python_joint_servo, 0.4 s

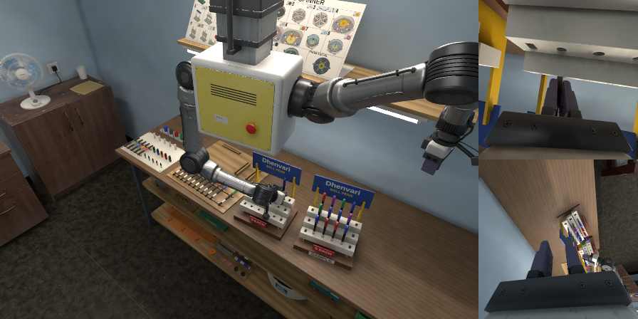R joints 38 137 -77 128 107 -48 -82, 130 -591 533, 0 0 -100, -94 33 0, 24. L joints -7 7 -85 88 -62 -69 86, 152 -108 159, 79 -22 -58, 27 96 0, 8. Torso joints 654. Base. Camera -807 -414 1171, 68 37 -63, 48 -88 -1
right.servo_j([0.656, 2.387, -1.350, 2.227, 1.867, -0.839, -1.435])
right.gripper.move(0.024)
left.servo_j([-0.123, 0.116, -1.482, 1.542, -1.082, -1.199, 1.499])
left.gripper.move(0.008)
torso.move(0.654)
base.move(0.000, 0.000, 0.000)

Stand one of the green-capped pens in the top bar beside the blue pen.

left.gripper.move(0.023)
